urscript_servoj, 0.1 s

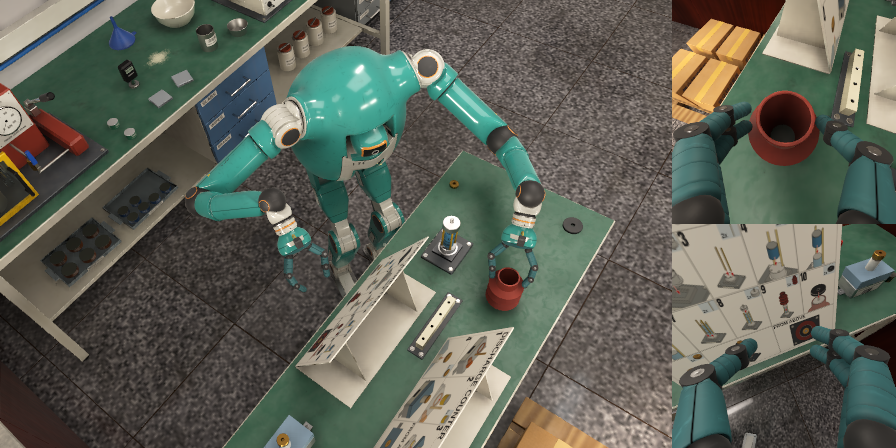R joints 20 71 21 133 -122 77 -56, 494 -366 195, 76 7 -65, 10 -100 1, 59, tips 0 -39 145, 12 38 147, -12 37 146. L joints 72 37 -21 76 63 -68 73, 709 116 119, 50 -52 -69, -72 -69 0, 71, tips 0 44 145, 12 -44 147, -12 -44 147. Torso joints 425. Base. Camera 1240 -557 1531, -54 20 -82, 45 89 -8
servoj([0.3412, 1.2400, 0.3697, 2.3218, -2.1281, 1.3379, -0.9739]) # right
rq_move(135) # right
set_thumb([0.000, -0.039, 0.145]) # right
set_index([0.012, 0.038, 0.147]) # right
set_middle([-0.012, 0.037, 0.146]) # right
servoj([1.2574, 0.6515, -0.3603, 1.3183, 1.0982, -1.1924, 1.2725]) # left
rq_move(111) # left
set_thumb([0.000, 0.044, 0.145]) # left
set_index([0.012, -0.044, 0.147]) # left
set_middle([-0.012, -0.044, 0.147]) # left
set_torso([0.425])
set_base([0.000, 0.000, 0.0000])

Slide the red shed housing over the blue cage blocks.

rq_move(134) # right
set_middle([-0.012, 0.038, 0.146]) # right
servoj([1.2559, 0.6516, -0.3604, 1.3213, 1.0961, -1.1914, 1.2750]) # left
rq_move(125) # left
set_thumb([0.000, 0.040, 0.145]) # left
set_index([0.012, -0.039, 0.147]) # left
set_middle([-0.012, -0.040, 0.147]) # left
